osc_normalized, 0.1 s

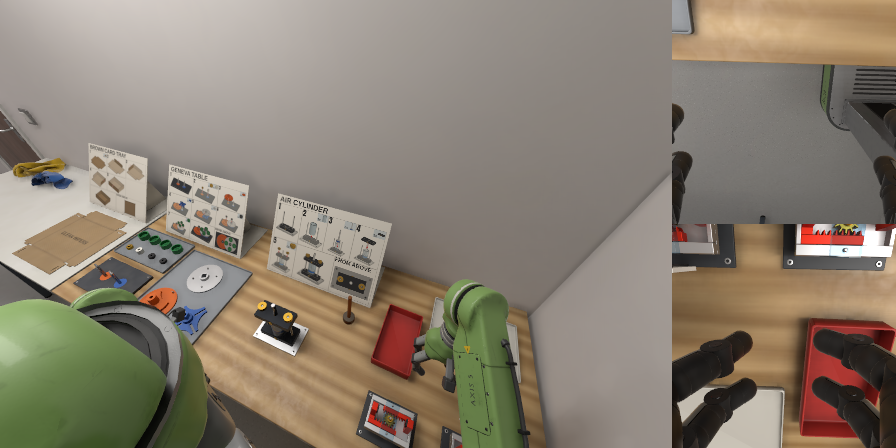R 401 -88 155, -1 0 -100, -4 100 0, 39, tips 19 -28 146, 18 27 147, -18 27 147, -18 -28 147. L 153 445 170, 0 0 -100, 0 -100 0, 126, tips 18 74 147, 18 -74 147, -18 -74 147, -18 74 147. Base. Camera 109 34 785, 69 30 -66, 40 -92 0

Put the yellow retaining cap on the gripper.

[0.126, -0.074, -0.036, 0.000, 0.000, 0.007, 0.38, 0.000, 0.000, 0.000, 0.000, 0.000, 0.000, 0.000, 0.000, 0.000, 0.000, 0.000, 0.000, 0.000, 0.000, 0.000, 0.000, 0.000, 0.000, -1.00, 0.000, 0.000, 0.000, 0.000, 0.000, 0.000, 0.000, 0.000, 0.000, 0.000, 0.000, 0.000, 0.000, 0.000, 0.000]
